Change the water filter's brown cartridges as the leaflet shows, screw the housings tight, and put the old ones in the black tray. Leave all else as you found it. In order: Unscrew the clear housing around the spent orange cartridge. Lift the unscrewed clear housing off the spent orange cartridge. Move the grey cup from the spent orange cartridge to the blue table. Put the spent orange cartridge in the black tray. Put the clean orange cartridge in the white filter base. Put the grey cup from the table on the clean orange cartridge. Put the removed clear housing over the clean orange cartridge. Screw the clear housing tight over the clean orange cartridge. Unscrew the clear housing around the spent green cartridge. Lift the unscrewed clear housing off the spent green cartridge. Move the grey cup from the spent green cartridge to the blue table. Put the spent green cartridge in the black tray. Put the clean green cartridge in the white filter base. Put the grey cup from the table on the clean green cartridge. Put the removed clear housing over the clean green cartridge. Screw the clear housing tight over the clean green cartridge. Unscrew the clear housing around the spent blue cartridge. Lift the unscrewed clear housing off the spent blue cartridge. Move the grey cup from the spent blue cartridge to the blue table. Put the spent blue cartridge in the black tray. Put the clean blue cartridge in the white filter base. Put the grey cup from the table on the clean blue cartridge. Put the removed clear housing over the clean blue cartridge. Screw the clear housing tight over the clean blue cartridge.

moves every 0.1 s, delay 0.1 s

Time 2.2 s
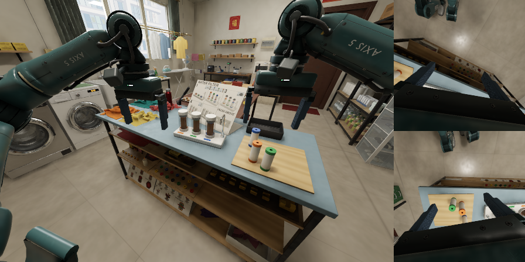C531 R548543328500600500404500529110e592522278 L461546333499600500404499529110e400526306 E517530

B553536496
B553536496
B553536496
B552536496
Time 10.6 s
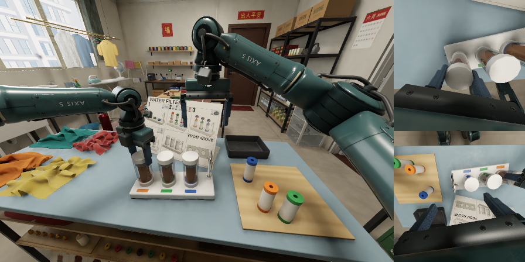C528 R506545338500600500400500491110e566523309 L450578338499600501594501466055e399518282 E495528

L500501496498449499500
L500501496498449499500e505490497
L501501496499449499500
L501501496499449499500
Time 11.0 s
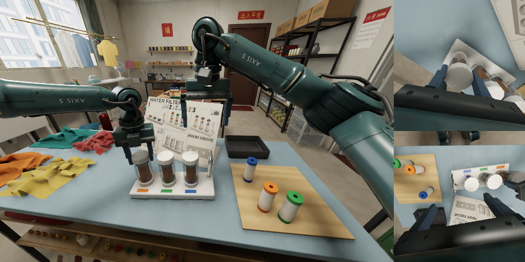C528 R506545338500600500400500491110e566523309 L450578338498600500591501541055e401513281 E495528

L501501496499450499500
L501501497499449499500
L502501497499451499500
L502501497500463499500e501497499
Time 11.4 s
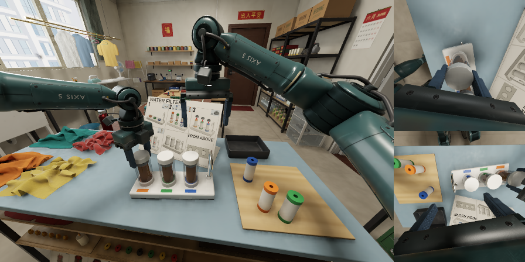C528 R506544338500600500400500491110e566523309 L450578338498600500535501594055e403509280 E495528

L502501497500475499500
L502501497500488499500
hold
hold
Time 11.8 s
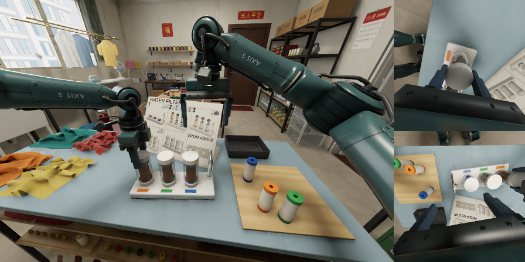C528 R506545338500600500400500491110e566523309 L450578337499600500495500600055e404508280 E495528

L502501498500500499514
L502501498500500499512
hold
L500500500500501500500
